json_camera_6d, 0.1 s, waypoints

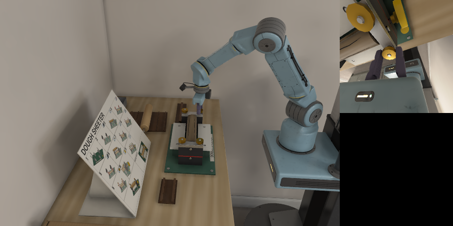R 140 -22 1350, 1 87 50, 30 -47 83, 29. Base. Camera 783, -1 -87 -50
{"arm": {"position": [0.140, -0.022, 1.350], "rotation": [-0.953, -0.142, 0.267, 0.303, -0.475, 0.826], "gripper": 0.029}, "base": [0.000, 0.000, 0.000]}

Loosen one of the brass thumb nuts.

{"arm": {"position": [0.132, -0.021, 1.348], "rotation": [-0.931, 0.192, -0.310, -0.365, -0.460, 0.810], "gripper": 0.019}, "base": [0.000, 0.001, 0.000]}
